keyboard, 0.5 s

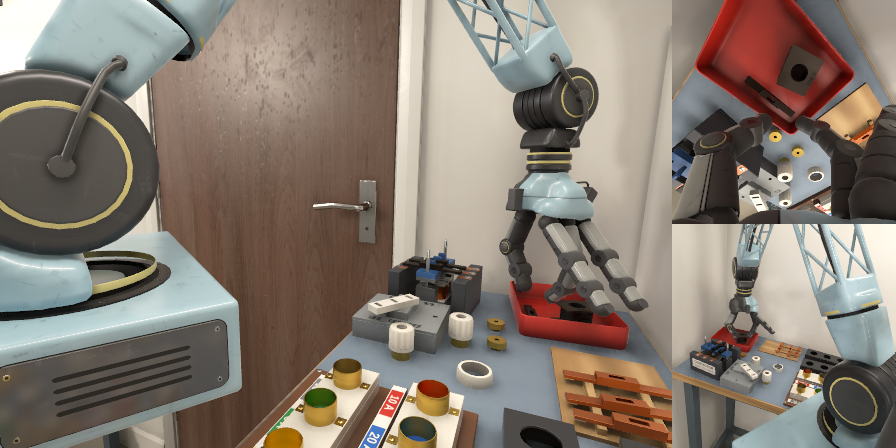R 321 190 561, 0 100 -2, 30 -2 -95, 31, tips 0 -28 176, 30 123 158, 0 26 178, -30 125 157. Camera 264, 0 17 99, 100 0 0

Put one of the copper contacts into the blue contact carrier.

> a9 f2 s27 q43 x1
